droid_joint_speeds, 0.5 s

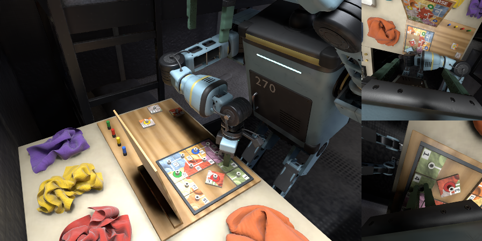R joints 100 8 -95 107 78 -87 -24, 349 42 40, 0 1 -100, 83 56 1, 13. L joints 149 0 -82 58 121 -115 68, 432 -19 479, 0 0 -100, 0 -100 0, 110. Torso joints 455. Base. Camera 786 416 637, -43 -67 -61, -84 54 1

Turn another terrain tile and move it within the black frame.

[-0.02, 0.00, -0.02, 0.01, -0.02, 0.01, 0.01, 0.94, 0.00, 0.00, 0.00, 0.00, 0.00, 0.00, 0.00, 0.00, 0.000, 0.000, 0.000, 0.000]
